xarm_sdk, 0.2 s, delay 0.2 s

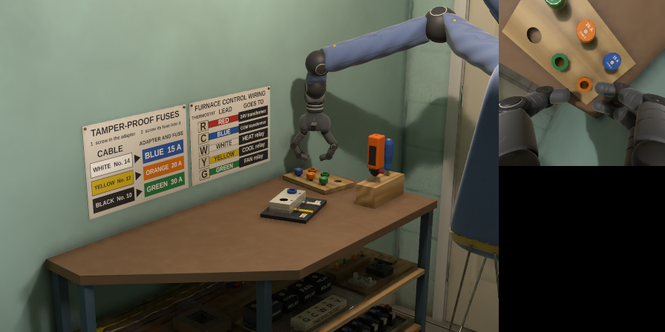R 896 -205 66, 0 0 -100, 85 53 0, 36, tips 0 -30 158, 15 29 160, -15 28 160. Camera -669 1781 808, 66 -69 -29, -73 -69 -1
arm.set_servo_cartesian([895.6, -205.0, 66.5, -179.9, -0.2, 122.3])
arm.set_gripper_position(200)
arm.move_thumb(0.0, -29.9, 158.4)
arm.move_index(15.2, 28.7, 159.7)
arm.move_middle(-15.2, 28.2, 159.8)

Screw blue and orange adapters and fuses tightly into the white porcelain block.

arm.set_servo_cartesian([898.0, -201.6, 44.3, -180.0, 0.0, 122.2])
arm.move_thumb(0.0, -29.1, 158.3)
arm.move_index(15.2, 28.8, 159.6)
arm.move_middle(-15.2, 28.2, 159.7)
